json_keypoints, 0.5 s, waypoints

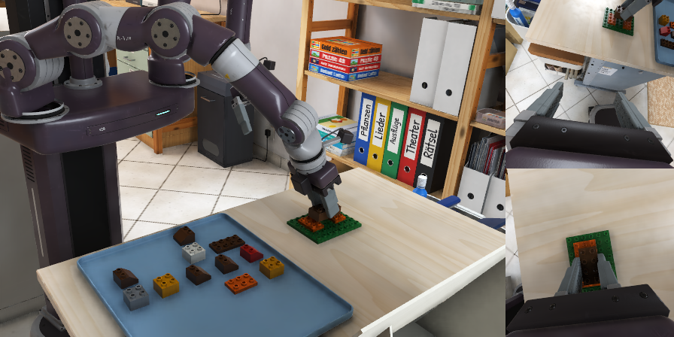R 561 152 47, 11 43 -90, 97 -23 0, 31. L 261 312 108, 60 -18 -78, -21 -97 6, 94. Base. Camera 1020 -665 537, -57 71 -41, 77 64 4
{"right": {"points": [548.4, 100.1, 154.2, 536.6, 157.5, 46.5, 585.8, 145.7, 46.7]}, "left": {"points": [189.4, 333.6, 201.7, 249.0, 256.5, 111.4, 273.5, 367.6, 104.7]}, "base": [0.0, 0.0, 0.000]}

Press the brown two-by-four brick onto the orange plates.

{"right": {"points": [549.0, 101.0, 150.2, 552.4, 155.3, 42.7, 572.4, 150.4, 42.9]}, "left": {"points": [189.3, 333.5, 201.6, 249.0, 256.4, 111.3, 273.5, 367.6, 104.6]}, "base": [0.0, 0.0, 0.001]}
